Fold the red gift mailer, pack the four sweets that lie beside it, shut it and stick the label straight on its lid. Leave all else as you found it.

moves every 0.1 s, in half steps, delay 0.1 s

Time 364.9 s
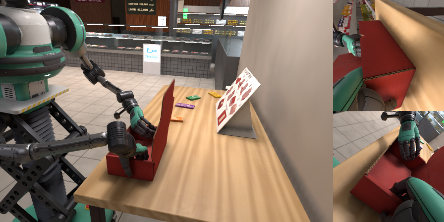C523 R473619389505600500516499599022t516534622i521572626m504571625r488570622l473567610e389576351 L485617447579561490513500599004t517463624i521444624m504443624r488442621l473443609e398573538

R498500494508504498500t501511496m500493498
R496496494518504498500t501512496i499486497
R496496490524504496500t501514495i500485496m500491497
R498496490524502496500t502515495i500484496l500498499
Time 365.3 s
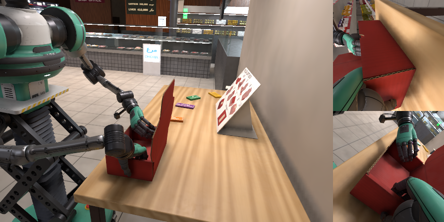C523 R472619389507600507517492598021t515534622i521571625m504571625r488570621l473567610e387576351 L485617447579561490513500599004t517462624i520444624m504443624r488442621l473443609e398573538

R500498494516500498500t502515495m501491498r500497500l500497499
R502498498t502515495i499485496
Rt502515494i499486496m500493498r500498500
Rt502517493i499486496m500493498r500498500l500497500
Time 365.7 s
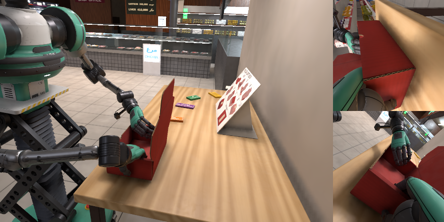C523 R472618388509598518517481597012t516538621i521565625m504566625r488567621l473566609e385577351 L485617447579560489514500599004t517462624i520444624m504443624r488442621l473443609e398572539

Rt503518493i500486496m500493498r500497500
Rt503519492m500493498l500497500
Rt503520491i499486495r500497499l500497500
Rt503520492m500494499r500497499l500497499
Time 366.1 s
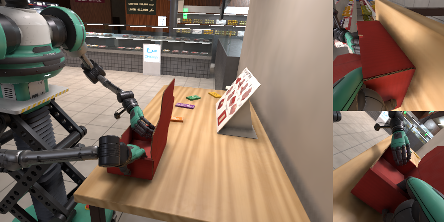C523 R472618388509598518517481597006t515540621i521561624m504562624r488564621l473564609e385577351 L485617447579561489514500599004t517462624i520444624m504443624r488442621l473443609e398572539

Rl500496499
R500498500510502498500t503520491i500488496r500499500
R500498496520502496500t503521490r500499500
R500498496518502498500
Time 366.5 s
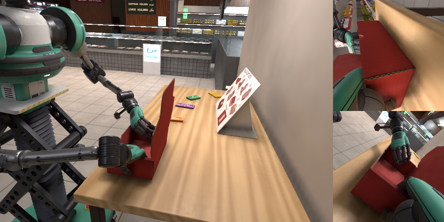C523 R472618388509598520517479596004t515541621i521559624m504560624r488562620l472563609e384577351 L485617447579561489514500599004t517462624i520444624m504443624r488442621l473443609e398572539

R502496496510502498500l500497500
Ri499489496r500499500
hold
hold
